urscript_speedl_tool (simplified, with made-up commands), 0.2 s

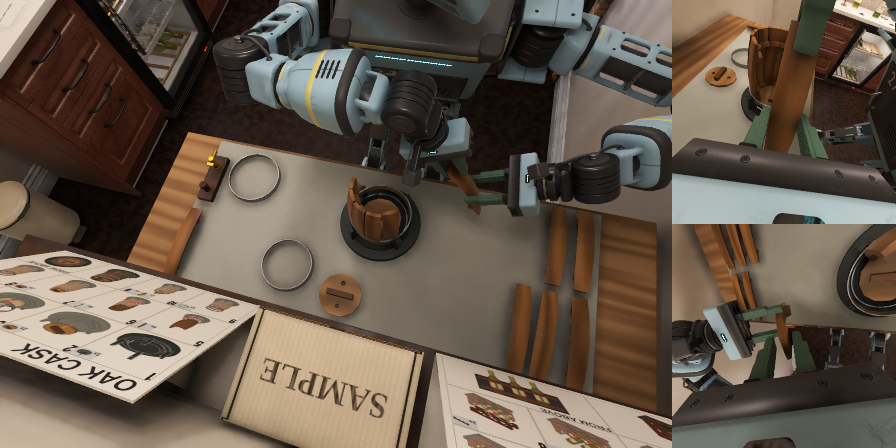R 156 637 345, 47 88 -7, -86 48 17, 24. L 206 712 335, -86 48 17, 19 -1 98, 37. Base. Camera 929, -10 93 35, 99 11 0

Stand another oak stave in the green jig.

right: speedl(in_tool([0.002, -0.001, 0.004, 0.00, 0.00, 0.00]), a=5)
right: rq_move(255)
left: speedl(in_tool([0.000, 0.000, 0.000, 0.00, 0.00, 0.00]), a=5)
left: rq_move(191)
set_base([0.000, 0.000, 0.00])
